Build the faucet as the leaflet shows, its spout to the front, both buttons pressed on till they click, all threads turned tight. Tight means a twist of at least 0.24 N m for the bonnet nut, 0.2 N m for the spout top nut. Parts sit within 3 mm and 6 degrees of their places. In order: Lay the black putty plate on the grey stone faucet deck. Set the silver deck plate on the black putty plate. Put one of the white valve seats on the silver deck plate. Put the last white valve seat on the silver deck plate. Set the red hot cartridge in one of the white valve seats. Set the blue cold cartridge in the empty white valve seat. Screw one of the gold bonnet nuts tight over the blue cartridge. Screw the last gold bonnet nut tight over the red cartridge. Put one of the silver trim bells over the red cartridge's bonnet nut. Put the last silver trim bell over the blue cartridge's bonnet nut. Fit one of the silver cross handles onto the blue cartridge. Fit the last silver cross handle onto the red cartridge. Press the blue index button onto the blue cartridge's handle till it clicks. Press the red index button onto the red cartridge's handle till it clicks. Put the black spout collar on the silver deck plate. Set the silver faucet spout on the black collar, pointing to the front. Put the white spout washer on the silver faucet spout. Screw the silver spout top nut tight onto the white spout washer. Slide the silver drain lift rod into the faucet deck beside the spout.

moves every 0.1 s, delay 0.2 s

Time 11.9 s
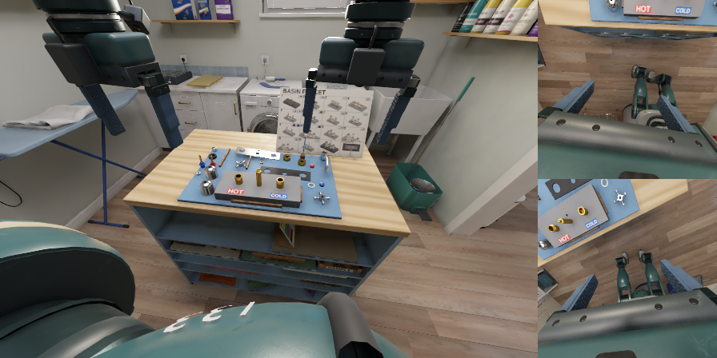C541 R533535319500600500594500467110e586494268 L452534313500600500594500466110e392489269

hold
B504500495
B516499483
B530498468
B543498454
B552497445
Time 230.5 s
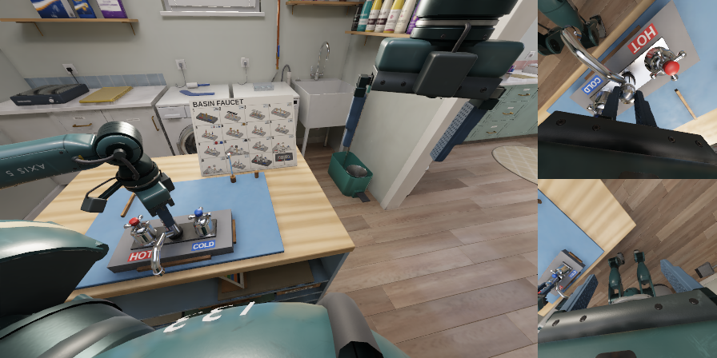C541 R547535307500600500594500467110e602495258 L437593317500600500435500576025e374537276

L500500500499553500500
L500500500499553500500
L500500500500553500500
L500500500500552500500
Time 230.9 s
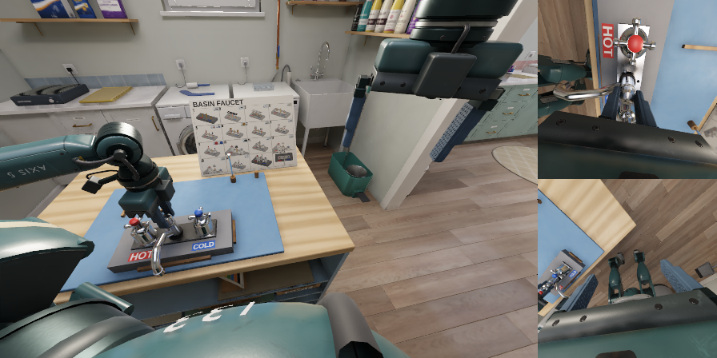C541 R547535307500600500594500467110e602495258 L437593317500600500509500600025e374538276

L500500500499553500500
L500500500499552500500
L500500500500552500500
L500500500500553500500
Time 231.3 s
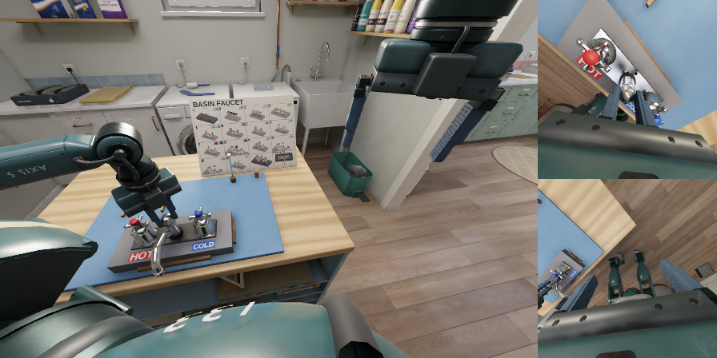C541 R547535307500600500594500467110e602495258 L437593317500600500578500562025e374538276

L500500500500552500500
L500500500500553500500
L500500500500548500500
L500500500500538500500
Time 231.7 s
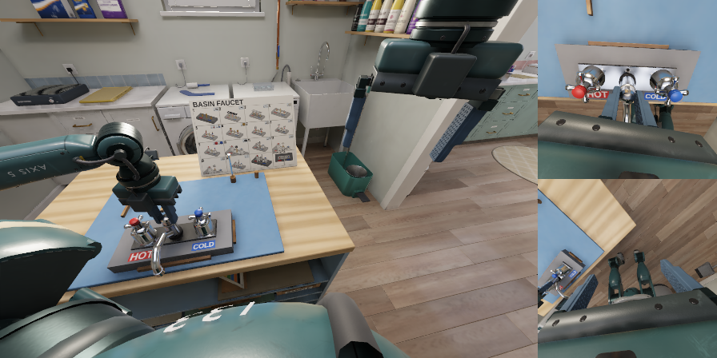C541 R547535307500600500594500467110e602495258 L437593317500600500599500489025e374537276

L500500500500524500500
L500500500500511500500
hold
hold
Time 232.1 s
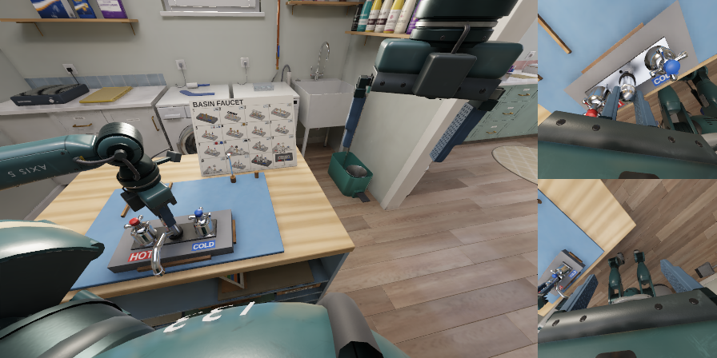C541 R547535307500600500594500467110e602495258 L438593317500600500577500436025e374537276

L500500500500499500510
L500500500500499500509
L500500500500500500500
hold
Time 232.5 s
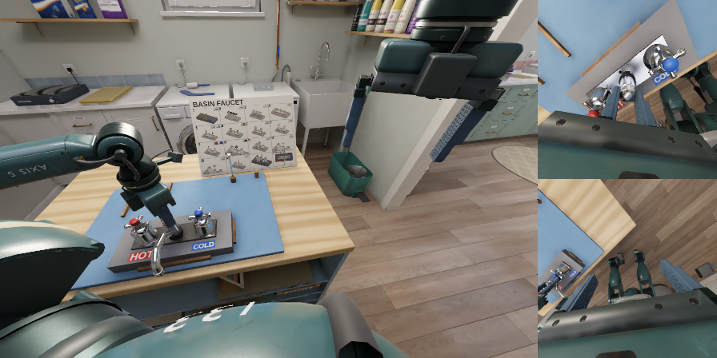C541 R547535307500600500594500467110e602495258 L438593317500600500576500435026e374537276

L500500500500498500500
L500500500500488500500
L500500500500475500500
L500500500500462500500
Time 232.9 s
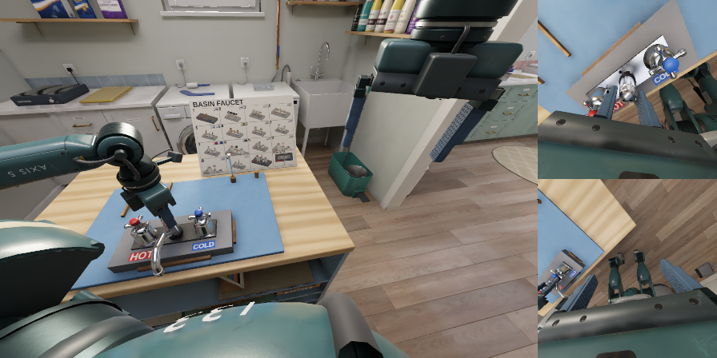C541 R547535307500600500594500467110e602495258 L438593317500600500576500436034e374537276

L500500500500453500500
L500500500500448500500
L500500500500447500500
L500500500500447500500e500502500
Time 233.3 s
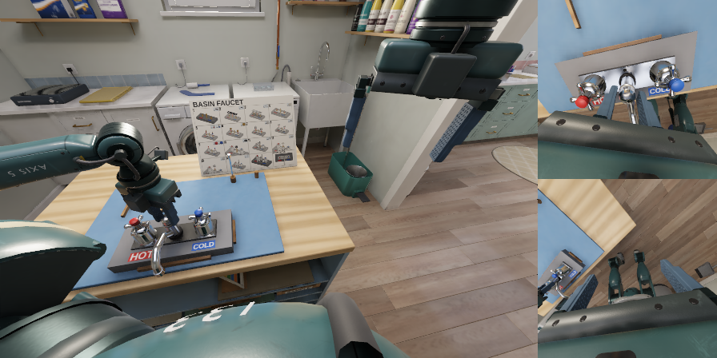C541 R547535307500600500594500467110e602495258 L438593317500600500599500483034e374537276

L500500500500448500500
L500500500500448500500
L500500499500447500500
L500500500500447500500
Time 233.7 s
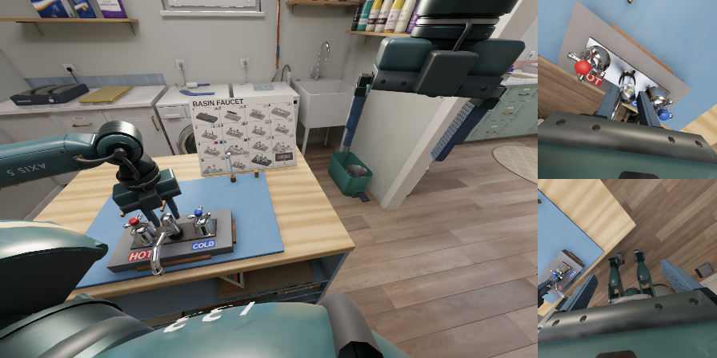C541 R547535307500600500594500467110e601495258 L438593317500600500581500559034e374537276

L500500500500447500500
L500500500500447500500
L500500500500448500500
L500500500500448500500
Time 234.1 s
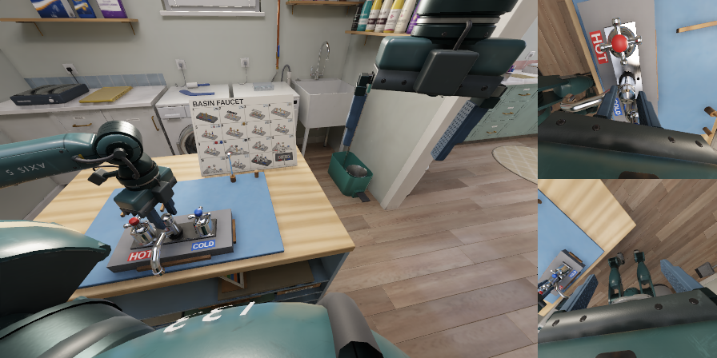C541 R547535307500600500594500467110e601495258 L437593317500600500513500599034e374537276

L500500500500447500500
Re501500500 L500500500500448500500e500504500
L500500500500448501500
L500499500500447501500
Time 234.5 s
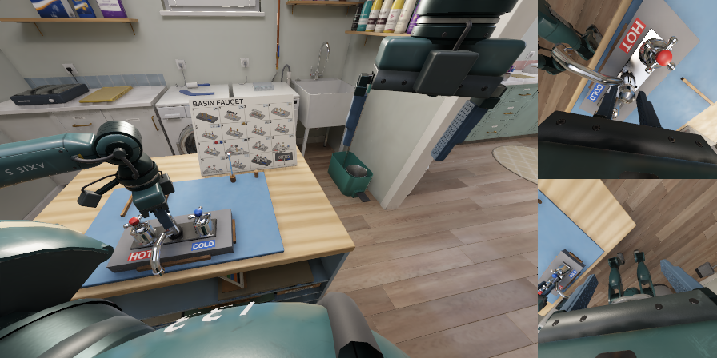C541 R547535307500600500594500467110e601495258 L437593317501600500438501579034e374536276

L500500499500447500500
L500500500500447500500
L500500500500448500500
L500500500500448500500
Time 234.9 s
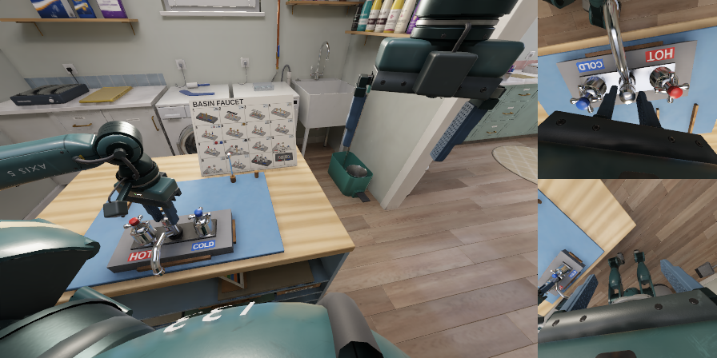C541 R547535307500600500594500467110e601495258 L437593317500600500401501511034e374537276

L500500500500448501500
L500500500500447501500
L500500500500449500500
L500500500500458500500
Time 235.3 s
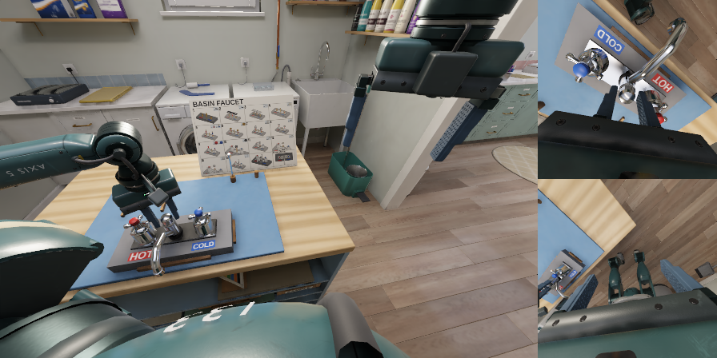C541 R547535307500600500594500467110e601495258 L437593317501600500417500445034e374537276

L500500500500468500486
L500500500500482500500
hold
hold
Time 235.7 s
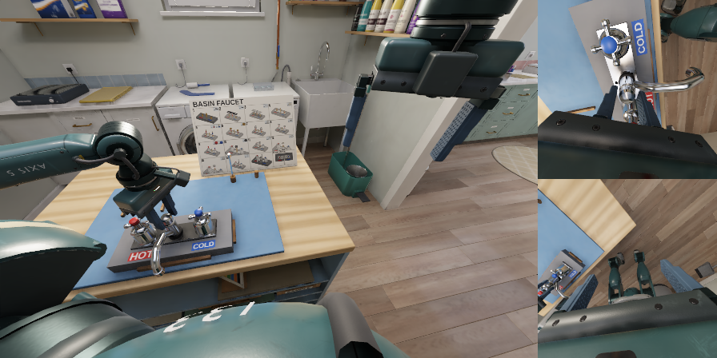C541 R547535307500600500594500467110e601495258 L437593317500600500476500403034e374537276

hold
hold
L500500500500502500500
L500500500500512500493
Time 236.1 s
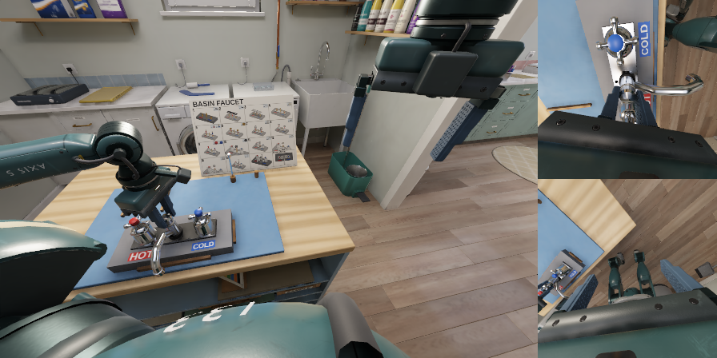C541 R547535307500600500594500467110e601495258 L437593317500600500481500402026e374537276

L500500500500525500504
L500500500500538500500
L500500500500547500500
L500500500500552500500
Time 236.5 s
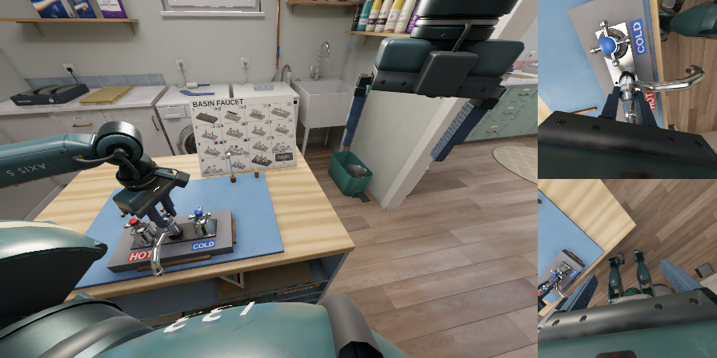C541 R547535307500600500594500467110e601495258 L437593317500600500463500407026e374537276

L500500500500552500500
L500500500500552500500
L500500500500552500500
Re501500500 L500500500500553500500e500503500
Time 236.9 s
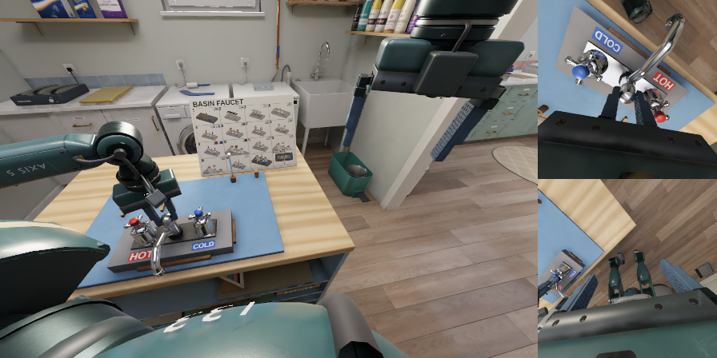C541 R547535307500600500594500467110e601495258 L437593317500600500409500458026e374537276

L500500500500553500500
L500500500500552500500
L500500500499553500500
L500500500499553500500
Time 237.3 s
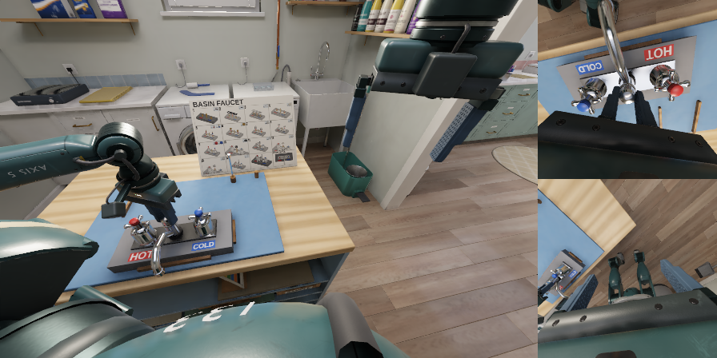C541 R547535307500600500594500467110e602495258 L438593317500600500406500535026e374538276

L500500500500552500500
L500500500500552499500
L500500500500553499500
L500500500500552500500
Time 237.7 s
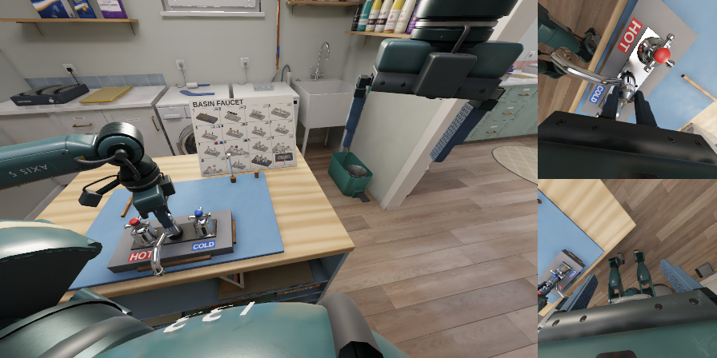C541 R547535307500600500594500467110e602495258 L438593317500600500460500592026e374537276

L500500500500553500500
L500500500500552500500
L500500500500552500500
L500500500500552500500
